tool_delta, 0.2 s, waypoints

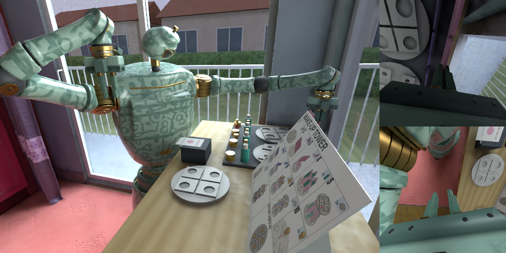R -272 139 669, 0 100 0, 100 0 -2, 23. L 580 346 864, 1 100 -1, 96 -1 -29, 4. Base. Camera 469, -1 37 93, 100 4 0

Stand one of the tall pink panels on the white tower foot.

R500500500 L489491456500500499496 B500500500
